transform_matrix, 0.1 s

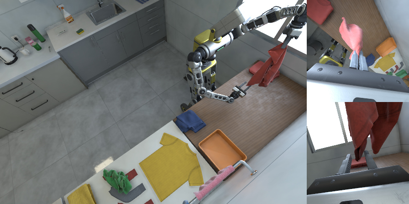R 415 113 154, 0 95 31, 100 1 -1, 39. L 460 130 597, 10 -14 -98, 56 -81 18, 3. Base. Camera 706 -923 1345, -49 18 -86, 55 82 -14
right matrix: 0.007 1.000 -0.003 0.415 -0.312 0.005 0.950 0.113 0.950 -0.006 0.312 0.154; gripper: 0.039
left matrix: 0.820 0.563 0.104 0.460 0.573 -0.807 -0.144 0.130 0.003 0.178 -0.984 0.597; gripper: 0.003
base: 0.000 0.000 0.000

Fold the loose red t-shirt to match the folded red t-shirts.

right matrix: 0.007 1.000 -0.003 0.415 -0.314 0.005 0.950 0.119 0.950 -0.006 0.314 0.156
left matrix: 0.819 0.564 0.104 0.460 0.574 -0.806 -0.144 0.130 0.003 0.178 -0.984 0.597
